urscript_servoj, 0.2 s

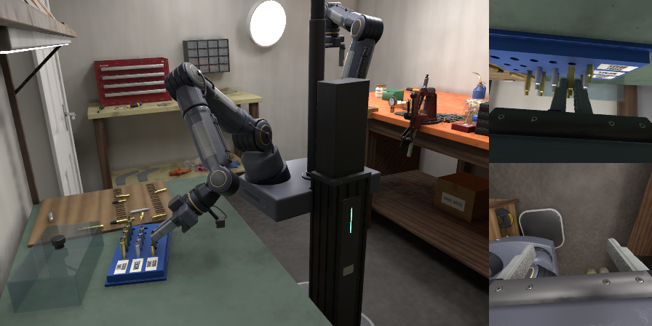R joints 50 -12 38 80 -12 105 -17, 301 -347 408, 0 0 -100, 0 -100 0, 110. L joints 115 34 -33 107 103 77 40, -167 623 66, 30 75 -59, -93 36 0, 10. Torso joints 528. Base. Camera -1065 839 547, 84 -45 -31, -48 -87 -4
servoj([0.8806, -0.2179, 0.6637, 1.3888, -0.2155, 1.8413, -0.2898]) # right
rq_move(0) # right
servoj([2.0089, 0.5869, -0.5705, 1.8662, 1.7954, 1.3499, 0.7063]) # left
rq_move(232) # left
set_torso([0.528])
set_base([0.000, 0.000, 0.0000])

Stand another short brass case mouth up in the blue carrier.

servoj([2.0098, 0.5972, -0.5668, 1.8628, 1.8019, 1.3504, 0.7004]) # left
rq_move(255) # left
set_base([0.000, 0.000, 0.0002])
